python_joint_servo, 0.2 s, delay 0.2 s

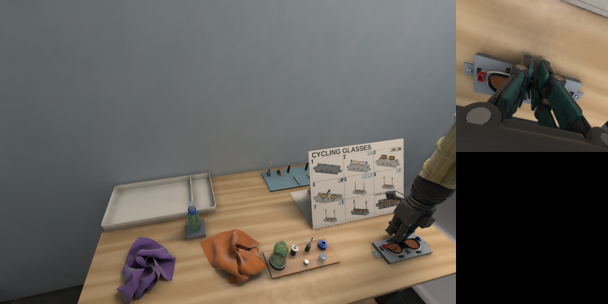R joints 136 15 -29 112 18 -26 -65, 578 -554 41, -5 -2 -100, 29 -96 0, 10. Torso joints 613. Base. Camera 137 8 677, 81 7 -59, 9 -100 0
arm.servo_j([2.368, 0.259, -0.506, 1.953, 0.321, -0.452, -1.130])
arm.gripper.move(0.010)
torso.move(0.613)
base.move(0.000, 0.000, 0.000)

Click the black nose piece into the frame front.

arm.servo_j([2.377, 0.264, -0.507, 1.954, 0.319, -0.456, -1.132])
arm.gripper.move(0.001)
